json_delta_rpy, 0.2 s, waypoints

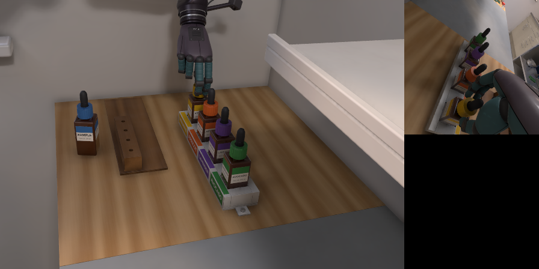R 639 -229 120, 0 0 -100, -72 -69 0, 34, tips 15 21 124, 24 70 126, 6 70 125, -10 41 56, -22 42 51. Base. Camera -84 -709 534, 71 46 -53, 57 -82 7

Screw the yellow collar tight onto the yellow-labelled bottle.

{"arm": {"position": {"x": -0.1, "y": 0.1, "z": 0.2}, "rotation": {"roll": 0.0, "pitch": 0.1, "yaw": 27.5}, "grip": 0.40, "thumb": {"thumb_x": -0.2, "thumb_y": -1.1, "thumb_z": 0.0}, "index": {"index_x": -1.0, "index_y": 4.0, "index_z": 0.0}, "middle": {"middle_x": 0.0, "middle_y": 3.1, "middle_z": -0.1}, "ring": {"ring_x": 0.0, "ring_y": -0.8, "ring_z": 5.7}, "little": {"little_x": 1.0, "little_y": -2.0, "little_z": 6.0}}, "base": {"forward": 0.0, "left": 0.1, "turn_left": 0.0}}
